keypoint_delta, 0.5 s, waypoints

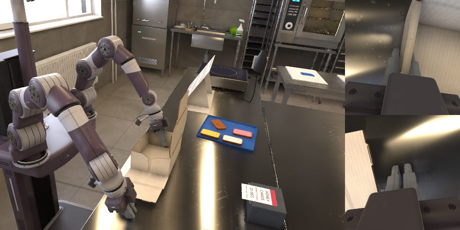R -74 669 597, 32 93 17, -17 23 -96, 10. L 28 666 1012, 40 89 -21, -22 -13 -97, 13. Base. Camera 691, 4 46 89, 100 -9 0

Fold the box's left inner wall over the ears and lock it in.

R502499503501499504499501495 L500503500505502513499498487 B500500500
